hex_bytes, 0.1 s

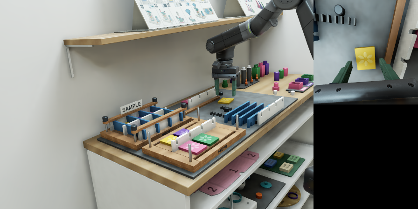R 283 361 1230, 0 100 0, -84 0 54, 66. Base. Camera 414, -3 30 95, 100 9 0

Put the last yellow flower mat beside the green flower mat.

7FA803846800800800669800800800
